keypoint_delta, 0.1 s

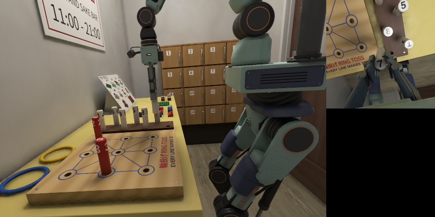R -46 100 660, 0 100 0, 2 0 100, 25. Base. Camera 255, -2 24 97, 100 8 0

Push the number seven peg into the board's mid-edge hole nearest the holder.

R461501472500500525499500476 B500500500
